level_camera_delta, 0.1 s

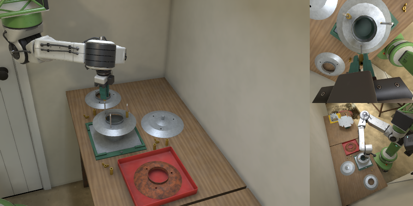R -188 830 1202, 0 100 0, -33 0 -95, 13. Base. Camera 1044, 4 58 81, 100 -6 0

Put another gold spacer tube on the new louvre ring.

R500506499500500500496 B500500500
